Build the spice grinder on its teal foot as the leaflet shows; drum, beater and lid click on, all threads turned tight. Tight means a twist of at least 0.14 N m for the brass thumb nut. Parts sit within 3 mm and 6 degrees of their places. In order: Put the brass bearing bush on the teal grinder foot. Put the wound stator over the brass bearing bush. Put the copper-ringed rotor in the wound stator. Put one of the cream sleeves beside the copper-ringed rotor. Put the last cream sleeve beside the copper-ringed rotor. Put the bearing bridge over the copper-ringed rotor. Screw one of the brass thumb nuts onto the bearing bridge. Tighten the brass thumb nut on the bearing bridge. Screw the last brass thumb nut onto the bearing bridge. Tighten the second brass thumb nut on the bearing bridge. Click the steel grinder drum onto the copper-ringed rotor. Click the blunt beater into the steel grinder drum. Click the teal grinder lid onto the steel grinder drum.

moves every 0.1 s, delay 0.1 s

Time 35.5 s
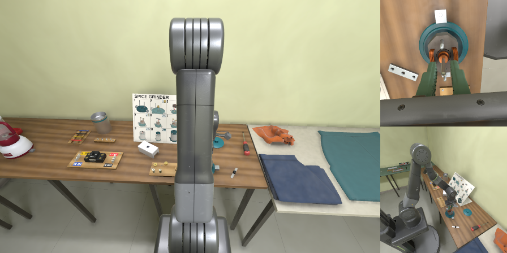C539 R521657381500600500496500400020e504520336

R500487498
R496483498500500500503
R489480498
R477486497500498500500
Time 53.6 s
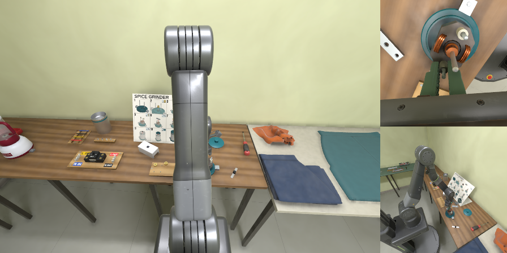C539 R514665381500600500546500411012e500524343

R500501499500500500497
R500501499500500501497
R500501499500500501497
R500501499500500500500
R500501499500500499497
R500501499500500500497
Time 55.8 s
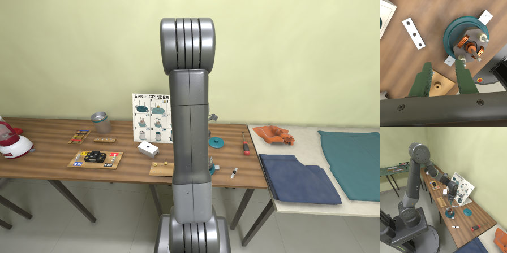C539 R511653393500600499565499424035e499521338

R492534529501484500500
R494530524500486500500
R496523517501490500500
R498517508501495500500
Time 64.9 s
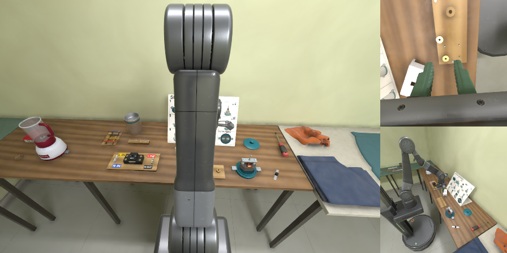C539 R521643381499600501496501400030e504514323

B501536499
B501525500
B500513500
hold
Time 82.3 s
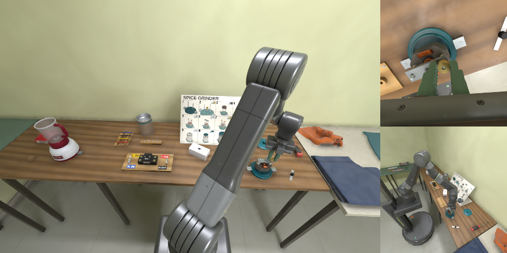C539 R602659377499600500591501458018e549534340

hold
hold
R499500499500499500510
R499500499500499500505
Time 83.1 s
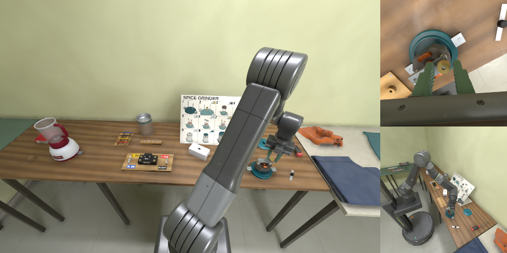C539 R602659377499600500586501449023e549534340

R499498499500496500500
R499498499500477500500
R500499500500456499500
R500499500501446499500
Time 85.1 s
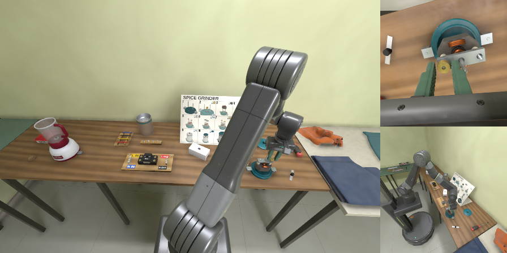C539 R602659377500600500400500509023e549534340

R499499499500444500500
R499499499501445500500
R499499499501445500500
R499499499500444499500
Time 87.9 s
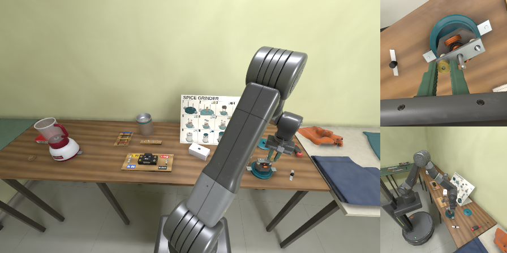C539 R602659377501600500415500553018e549534340

R499499499500556500500
R499499499500556500500
R499499499500556500500
R499499499500555500500
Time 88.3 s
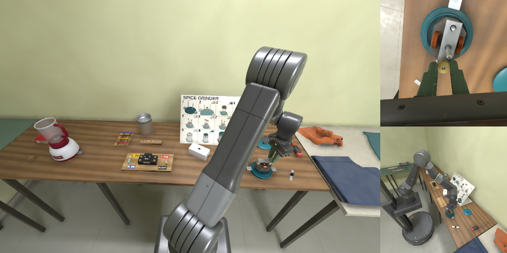C539 R602659377500600500483500598018e549534340

R499499499500555500500
R499499499500556500500
R499499499500556500500
R499499499500556500500
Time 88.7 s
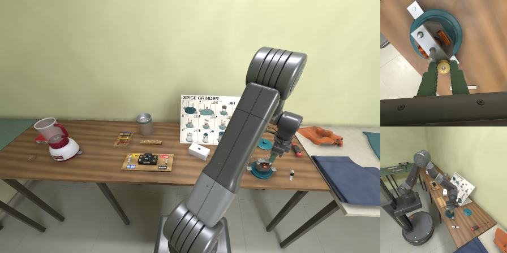C539 R602659377500600499562500579018e549534340

R499499499500555500500
R499499499500555500500
R499499499500556500500
R499499499500556500500
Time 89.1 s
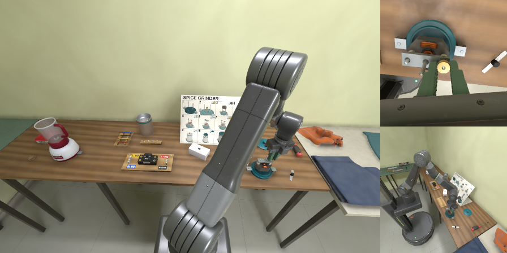C539 R602659377499600499600501507018e549534340

R499499499500552500500
R499499499500532500500
R499499499500511500500
hold
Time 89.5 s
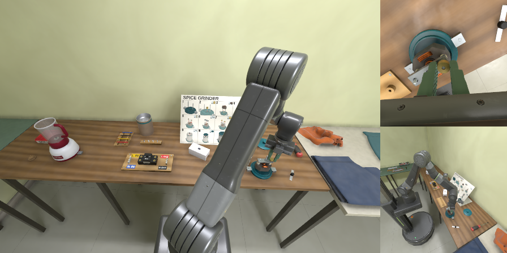C539 R602659377499600500586501450018e549534340

hold
R499499499500500499510
R499499499500500499505
R499499499500500500500
hold
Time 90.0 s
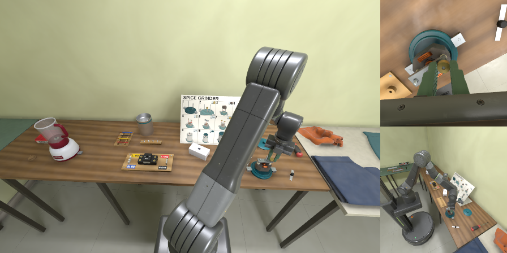C539 R602659377500600500586500449018e549534340

hold
hold
R499499500500487500500
R499499500500465500500
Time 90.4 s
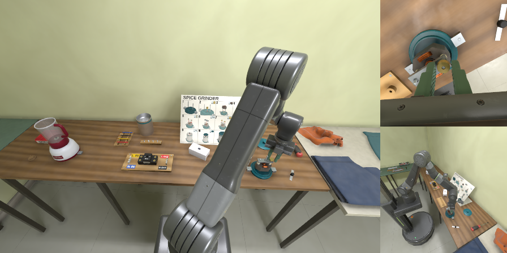C539 R602659377499600500586500449023e549534340

R499499499500450500500
R499499499500446500500
R500498499500445500500
R500499499500444500500
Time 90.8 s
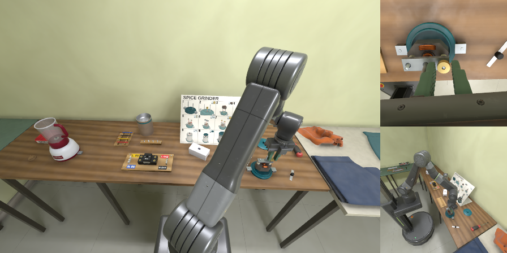C539 R602659377500600499599500512023e549534340

R499499499500444500500
R499499499500445500500
R499499499501445500500
R499499499500444500500
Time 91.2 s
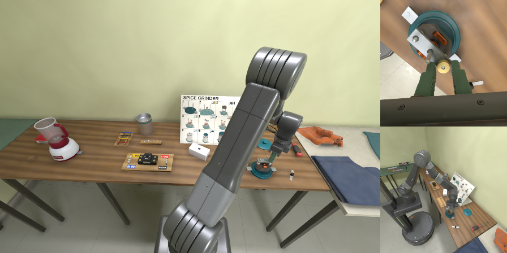C539 R602659377500600499558501582023e549534340

R499499499500444500500
R499499500500445500500
R499499499500445500500
R499499499500444500500
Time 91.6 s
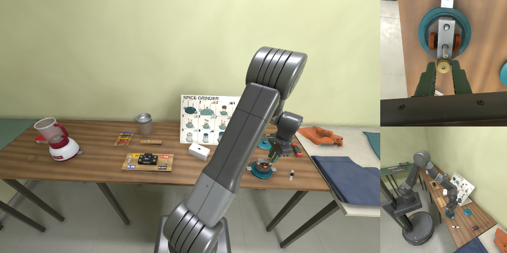C539 R602659377500600500478500598023e549534340

R499499499500444500500
R499499499500445500500
R499499499500445500500
R499499499500444500500
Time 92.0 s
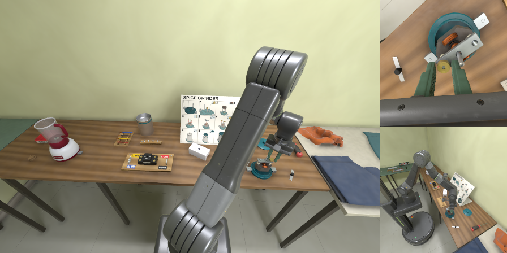C539 R602659377500600500413500549023e549534340

R499499500500444500500
R499499500500445500500
R499499499500445500500
R499499499501444500500
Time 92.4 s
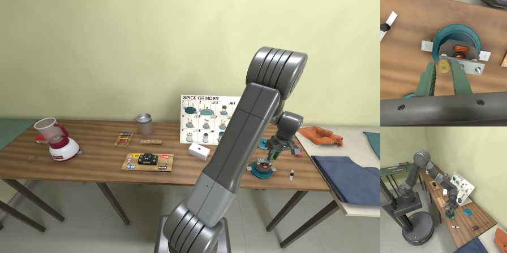C539 R602659378500600500405500468023e549534340

R499499499501444500500
R499499499500445500500
R499499499500445499500
R499499499500444499500
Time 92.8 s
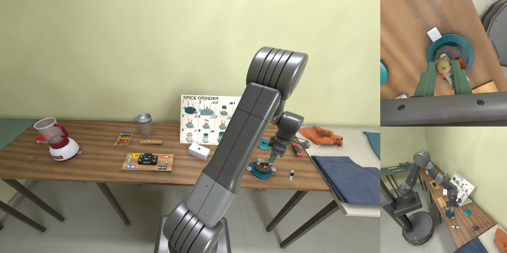C539 R602659377499600500461500408023e549534340

R499499499500457500500
R499499499500479500500
hold
R499499499
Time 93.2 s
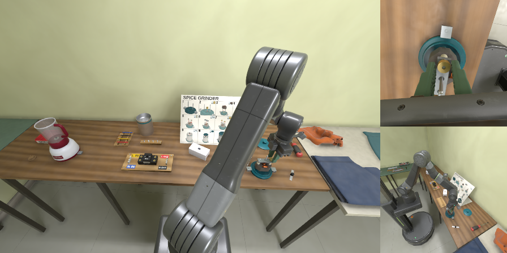C539 R602659377500600500520500402023e549534340

R499499499500501500491
hold
hold
hold
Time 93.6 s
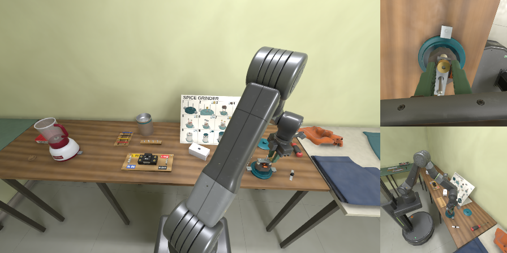C539 R602659377500600500520500402023e549534340

hold
hold
R499499499500512500500
R499500499500534500500
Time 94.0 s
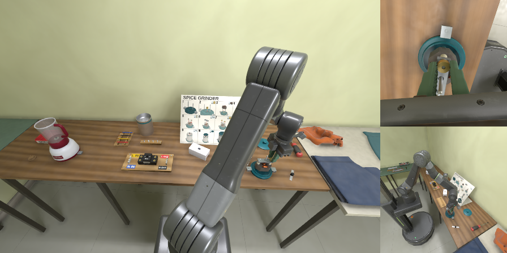C539 R602659377500600500518500402018e549534340

R499500499500550500500
R499500499500555500500
R499500499500556500500
R499500499500556500500
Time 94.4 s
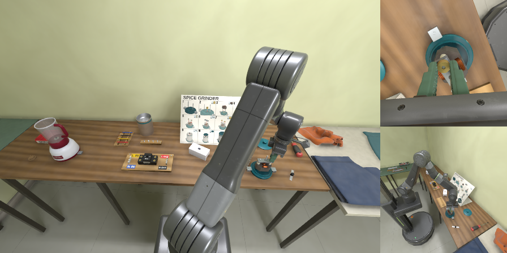C539 R602659377500600500447500415018e549534340

R500500499500555500500
R500500499500555500500
R499500499500556500500
R499500499500556500500
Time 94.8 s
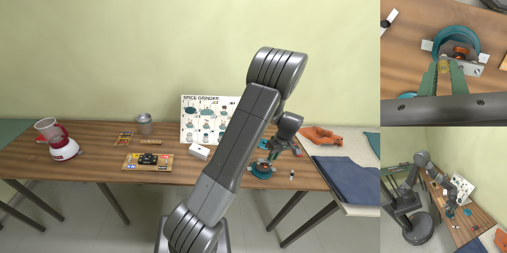C539 R602659377500600500402500482018e549534340

R499500499500555500500
R499500499500555500500
R499500499500556500500
R499500499500556500500
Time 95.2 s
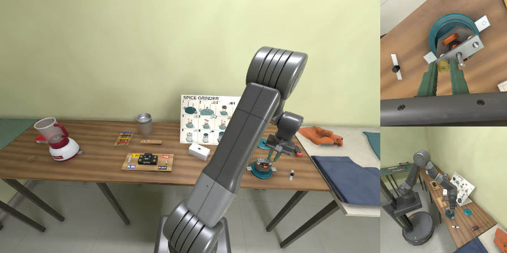C539 R602659377500600500421500561018e549534340

R499500499500556500500
R499500499500555500500
R499500499500555500500
R499500499500556500500
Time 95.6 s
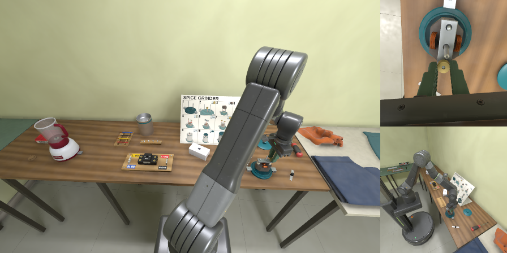C539 R602659377500600500493500600018e549534340

R499500499500556500500
R499500499500555500500
R499500499500555500500
R499500499500556500500
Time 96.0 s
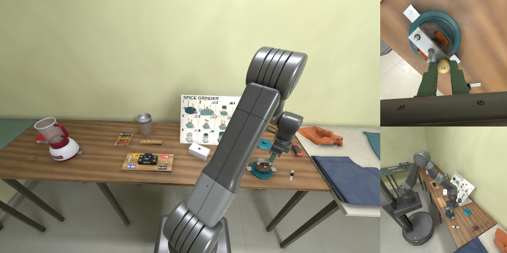C539 R602659377500600500569500572018e549534340

R499500499500556500500
R499499499500556500500
R499499499500555500500
R499500499500555500500
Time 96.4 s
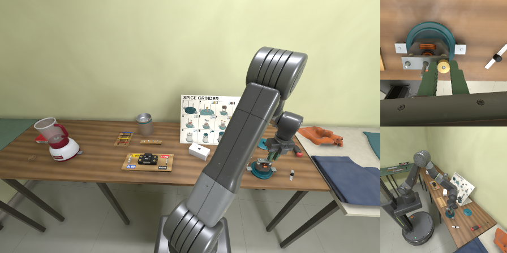C539 R602659377500600500600500496018e549534340

R499500499500543500500
R499499499500521500500
hold
hold
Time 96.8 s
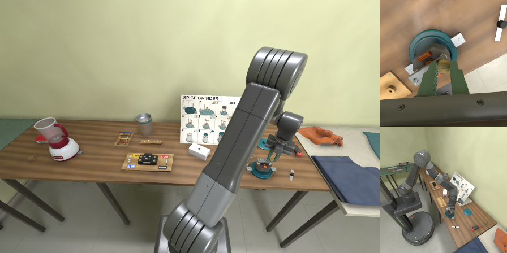C539 R602659377500600500586500449018e549534340

R499499499500500500510
R499499499500500500505
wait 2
R499499499500496500500
R499499500500477500500
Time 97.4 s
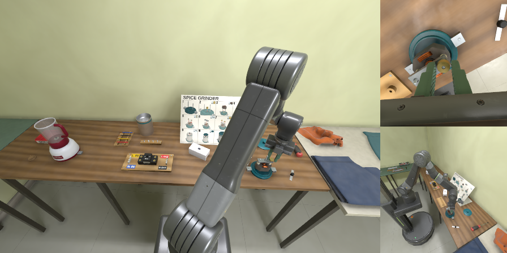C539 R602659377500600500586500449023e549534340

R499499500500456500500
R499499499500446500500
R500499499500445500500
R500499499500445500500
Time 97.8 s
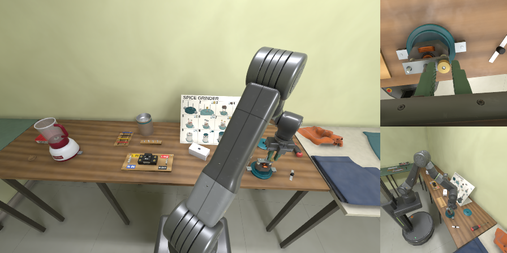C539 R602659377500600499600500502023e549534340

R499499499500445500500
R499499499500444500500
R499499499500444500500
R499499499500445500500
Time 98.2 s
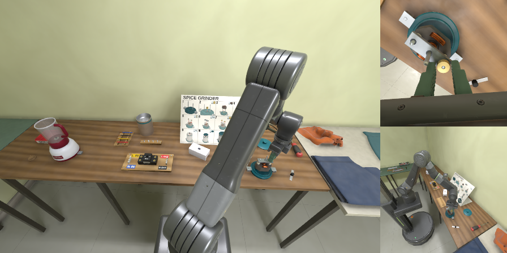C539 R602659377500600499566500575023e549534340

R499499499500445500500
R499499499500444500500
R499499499500444500500
R499499499500445500500
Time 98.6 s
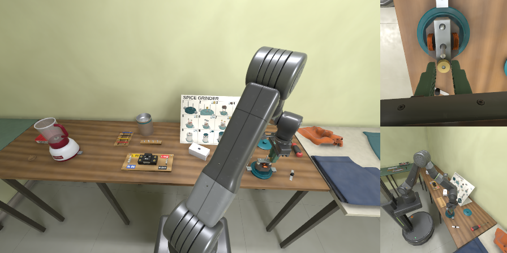C539 R602659377501600500488501599023e549534340

R499499499500445500500
R499499500500444500500
R499499500500444500500
R499500499500445500500
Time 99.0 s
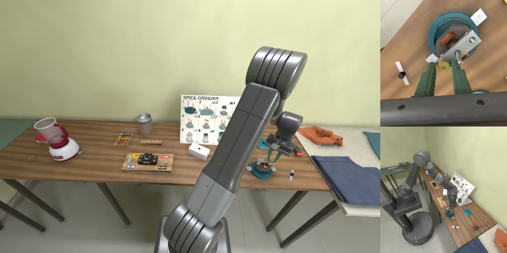C539 R602659377501600500418500557023e549534340

R499500499500445500500
R499499499500444500500
R499499499500444500500
R499499499500445500500
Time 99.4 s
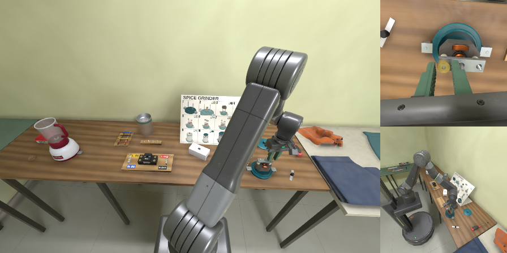C539 R602659377500600500403500478023e549534340

R499499499500445500500
R499499499500444500500
R499499499501444500500
R499499499501445500500
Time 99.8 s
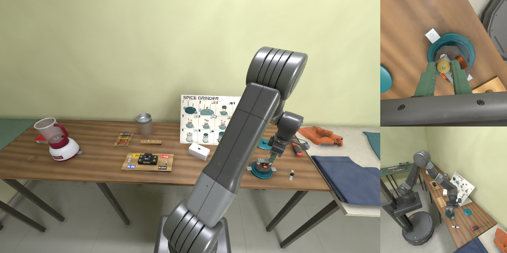C539 R602659377500600500452500413023e549534340

R499499499500449500500
R499499499500467500500
hold
hold
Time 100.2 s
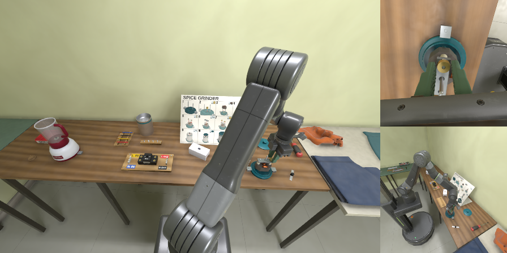C539 R602659377499600500519500402023e549534340

R500499499500500499488
hold
hold
hold
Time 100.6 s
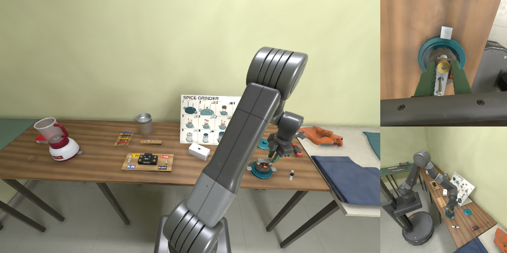C539 R602659377500600500520500402018e549534340

R498499499500504500500
R498499499500523500493
R499499499500543500500
R499499499500552500500
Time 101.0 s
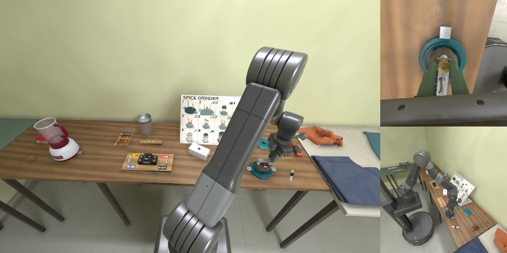C539 R602659377500600500506500400018e549534340

R499499499500554500500
R499499500500554500500
R499499500500554500500
R499499500501554500500
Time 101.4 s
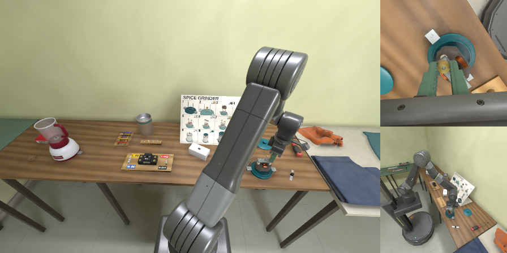C539 R602659377500600500433500426018e549534340

R499499500501554500500
R499499500500554500500
R499499500500554500500
R499499500500554500500
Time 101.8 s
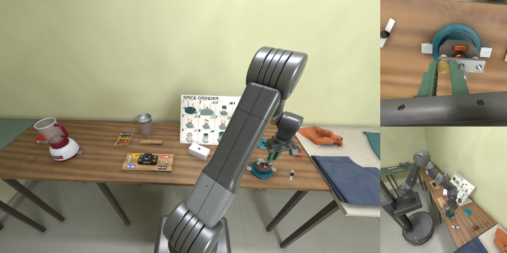C539 R602659377500600500400500498018e549534340

R500499500500554500500
R500499500500554499500
R500499500500554499500
R500499500500554499500
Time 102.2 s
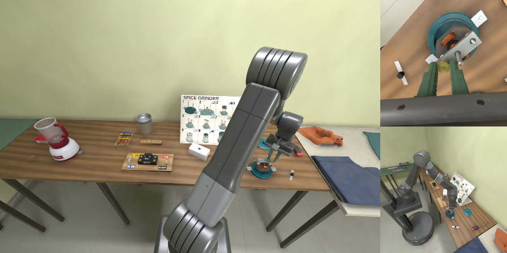C539 R602659377500600500430500571018e549534340

R500499500500554499500
R500499500501555499500
R500499499501555500500
R500499499500555500500
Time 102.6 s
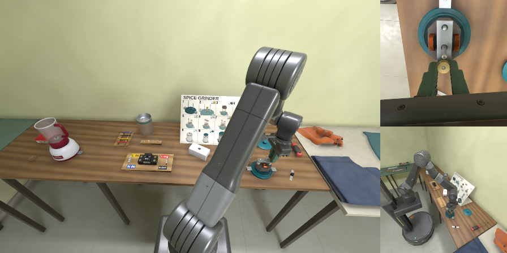C539 R602659377500600499503501600018e549534340

R499499499500552500500
R498499500500533500500
R499499500500512500500
hold
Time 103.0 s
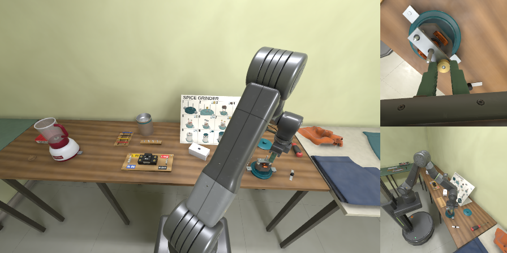C539 R602659377500600500566500576018e549534340

hold
R499499499500500500510
R499499499500500499505
hold
R499499499500499500500
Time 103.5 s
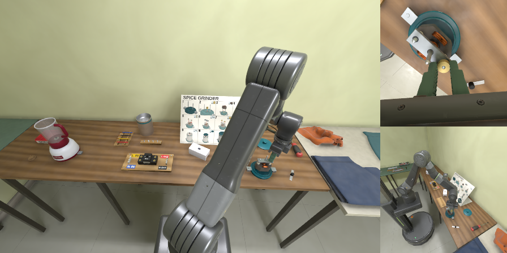C539 R602659377500600499567500574019e549534340

hold
R499496499
R499491499
R499485499
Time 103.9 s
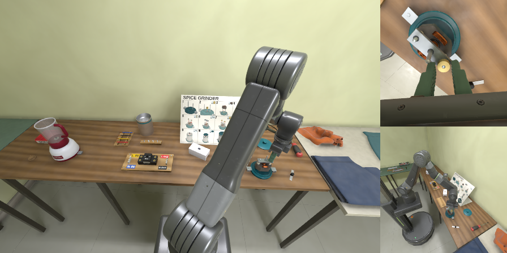C539 R602658377500600499567501575023e548534340

R498481500500499500504
R490480500500493500500
R480481500501486500500
R466490501501477500500
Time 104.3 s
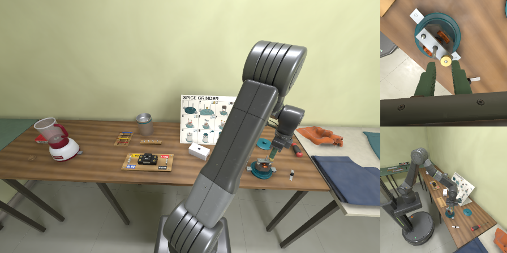C539 R600650377500600499561500579023e545530337

R455500501500469500500
R451509502500465500500
R451514501500465500500
R451516501500466501500
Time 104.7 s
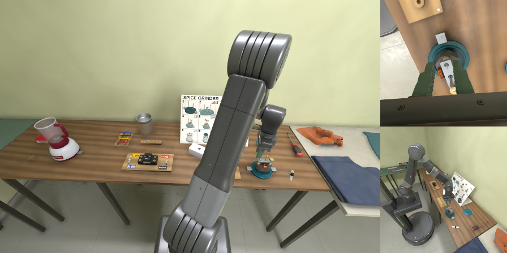C539 R581652378500600500519500598027e535525335

R451515501500466501500
R451516501500465500500
R451516501500465500500
R451516502500466500500
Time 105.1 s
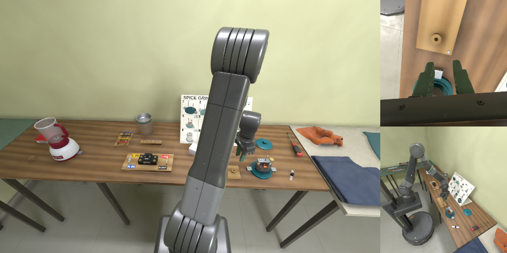C539 R560659379500600500467500594027e526524339

R452515502500466501500
R453515501500466501500
R455515501500468500500
R462513501500472500500
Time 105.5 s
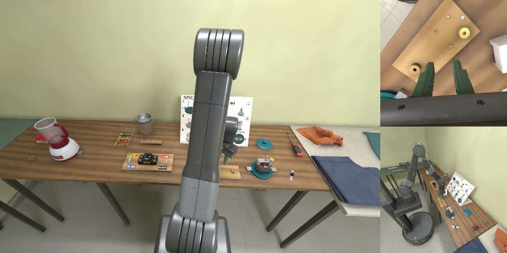C539 R539666380500600499424501565027e516525344

R470511500500478501500
R482511499501487501500
R492511499
R498507500500499500500
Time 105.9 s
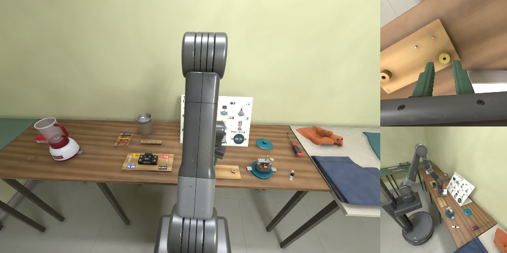C539 R528671380500600500409500542027e509527348

hold
hold
hold
hold
R500507499
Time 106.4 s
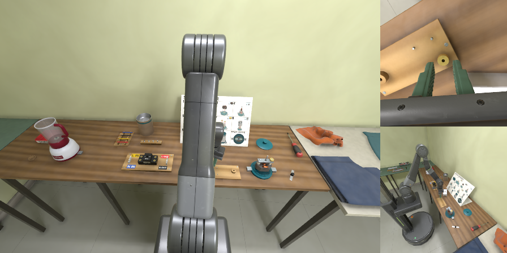C539 R528673380500600500409501542027e509529350

R500514499501501501500
R500515499
R500512499500500500487
R500507499
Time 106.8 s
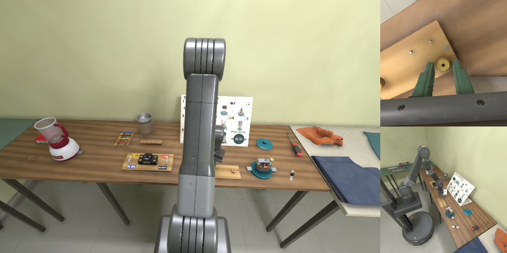C539 R528677380499600500409499543027e510532354

hold
hold
R500498499
R500493500500500500495
